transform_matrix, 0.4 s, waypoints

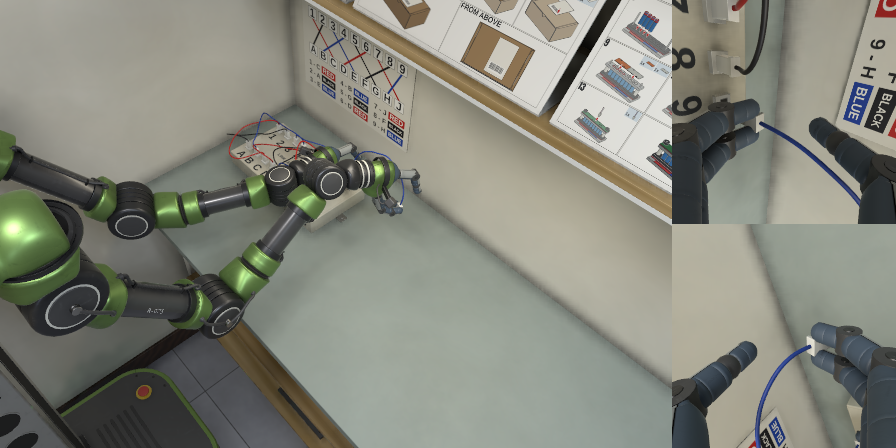R 802 -267 202, 58 -22 -78, -74 26 -62, 43, tips 0 -31 146, 12 30 147, -12 29 147. L 836 -48 118, 80 -1 -60, 60 1 80, 40, tips 0 29 145, 12 -28 146, -12 -28 146. Base. Camera 59 -884 1218, 43 49 -76, 76 -66 0
right matrix: -0.341 -0.737 0.584 0.802 -0.940 0.261 -0.219 -0.267 0.009 -0.623 -0.782 0.202; gripper: 0.043; thumb: 0.000 -0.031 0.146; index: 0.012 0.030 0.147; middle: -0.012 0.029 0.147
left matrix: -0.001 0.602 0.799 0.836 1.000 0.010 -0.006 -0.048 -0.012 0.799 -0.602 0.118; gripper: 0.040; thumb: 0.000 0.029 0.145; index: 0.012 -0.028 0.146; middle: -0.012 -0.028 0.146
base: 0.000 0.000 0.000

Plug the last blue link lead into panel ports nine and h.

right matrix: -0.341 -0.737 0.583 0.802 -0.940 0.261 -0.219 -0.268 0.009 -0.623 -0.782 0.202; middle: -0.012 0.030 0.146
left matrix: 0.000 0.599 0.801 0.838 1.000 0.012 -0.009 -0.047 -0.015 0.801 -0.599 0.102; gripper: 0.039; index: 0.012 -0.027 0.146
